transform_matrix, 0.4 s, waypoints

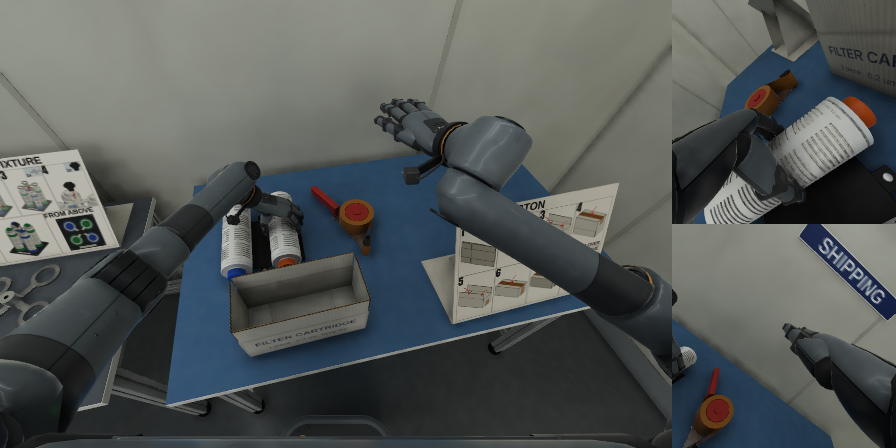R 579 -129 1161, 40 10 -91, 88 23 41, 28, tips 59 103 74, 33 143 96, 6 153 102, -22 144 97. L 642 161 839, 0 1 -100, -21 98 1, 75, tips 17 -3 125, 28 -94 126, 6 -94 125, -17 -94 121. Base. Head 0 52. Camera 126 0 1517, 62 0 -78, 0 -100 0
right matrix: -0.254 0.882 0.397 0.579 0.967 0.235 0.098 -0.129 -0.007 0.409 -0.913 1.161; gripper: 0.028; thumb: 0.059 0.103 0.074; index: 0.033 0.143 0.096; middle: 0.006 0.153 0.102; ring: -0.022 0.144 0.097
left matrix: -0.977 -0.213 -0.004 0.642 -0.213 0.977 0.007 0.161 0.003 0.007 -1.000 0.839; gripper: 0.075; thumb: 0.017 -0.003 0.125; index: 0.028 -0.094 0.126; middle: 0.006 -0.094 0.125; ring: -0.017 -0.094 0.121
base: 0.000 0.000 0.000
head: 0.001 0.902

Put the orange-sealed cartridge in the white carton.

right matrix: -0.255 0.882 0.397 0.579 0.967 0.235 0.098 -0.129 -0.007 0.409 -0.913 1.161; thumb: 0.058 0.103 0.074; index: 0.033 0.142 0.097; middle: 0.006 0.152 0.102
left matrix: -0.978 -0.210 -0.010 0.642 -0.210 0.978 -0.005 0.161 0.011 -0.003 -1.000 0.846; gripper: 0.060; thumb: 0.019 -0.040 0.120; index: 0.027 -0.074 0.126; middle: 0.006 -0.081 0.124; ring: -0.017 -0.086 0.122
base: 0.000 0.000 0.001
head: 0.001 0.904
